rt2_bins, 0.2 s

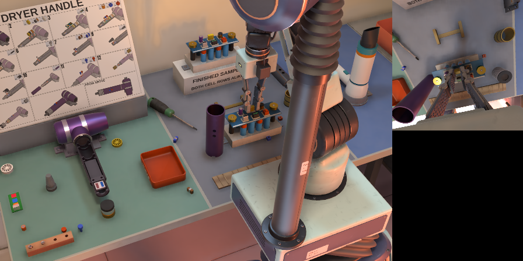R 409 -56 103, 2 0 -100, 0 -100 0, 16. Base. Camera -633 562 1125, 67 -29 -68, -39 -92 0

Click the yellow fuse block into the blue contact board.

0 128 128 122 128 128 128 255 128 128 128
